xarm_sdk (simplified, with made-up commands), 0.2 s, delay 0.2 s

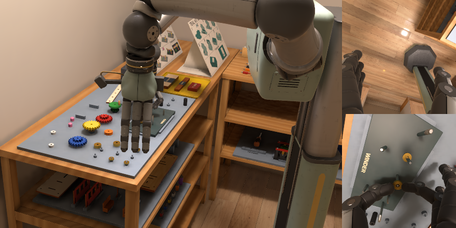R 464 -283 62, 4 1 -100, 98 20 4, 11, tips 0 -17 129, 23 78 145, 0 12 131, -23 78 145. L 447 392 327, 0 0 -100, 0 -100 0, 126, tips 0 76 145, 23 -74 147, 0 -74 147, -23 -74 147. Base. Camera 387 1302 806, -1 -90 -43, -100 -1 6
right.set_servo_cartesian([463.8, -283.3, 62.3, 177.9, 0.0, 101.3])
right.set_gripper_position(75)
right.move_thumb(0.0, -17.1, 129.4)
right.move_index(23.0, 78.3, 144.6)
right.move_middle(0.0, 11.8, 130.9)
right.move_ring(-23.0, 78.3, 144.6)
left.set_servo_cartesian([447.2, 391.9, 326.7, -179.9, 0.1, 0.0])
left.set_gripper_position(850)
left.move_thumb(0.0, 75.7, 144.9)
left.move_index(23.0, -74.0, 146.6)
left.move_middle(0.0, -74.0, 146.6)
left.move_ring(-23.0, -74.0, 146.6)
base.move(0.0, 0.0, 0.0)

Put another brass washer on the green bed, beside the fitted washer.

right.set_servo_cartesian([463.4, -283.3, 51.9, 177.9, -0.1, 101.3])
right.set_gripper_position(0)
right.move_thumb(0.0, -11.4, 126.5)
right.move_index(23.0, 78.4, 144.5)
right.move_middle(0.0, 4.1, 126.3)
right.move_ring(-23.0, 78.4, 144.5)
left.set_servo_cartesian([447.4, 391.8, 326.7, -179.9, 0.1, 0.0])
base.move(0.1, -0.2, 0.0)
